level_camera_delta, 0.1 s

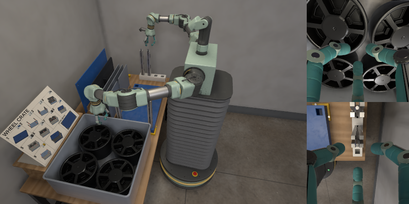R -65 846 1721, -16 99 3, 66 8 75, 48, tips 0 -32 147, 28 16 147, -28 16 146. L -362 943 859, 0 100 0, 90 0 43, 29, tips 0 23 146, 20 -11 147, -20 -11 147. Base. Camera 1892, -2 68 73, 100 3 0

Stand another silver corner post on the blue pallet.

R499521500500500500499t500499500i501500500m501499500 L500500500500500500501t500500500i500500500m500500500 B500500500
